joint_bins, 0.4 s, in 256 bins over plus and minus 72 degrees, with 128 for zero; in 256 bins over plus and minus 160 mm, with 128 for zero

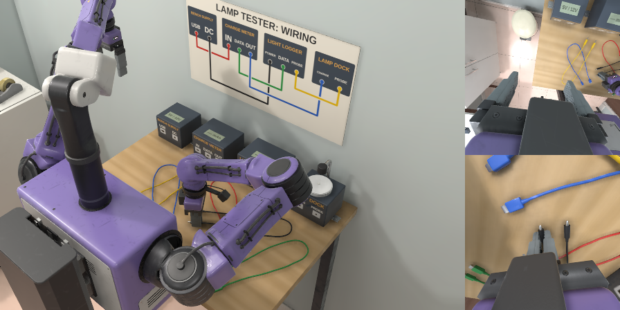R joints 109 14 64 113 -59 -75 -10, 361 14 14, 0 0 -100, 84 54 0, 10. L joints 158 -15 -48 86 61 -108 -10, 444 418 356, 0 0 -100, 0 -100 0, 94. Torso joints 720. Base. Camera -326 -681 1104, 59 48 -65, 63 -78 0

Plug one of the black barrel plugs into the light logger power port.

145 128 129 125 149 126 164 14 128 128 128 128 128 128 128 255 127 128 128 128
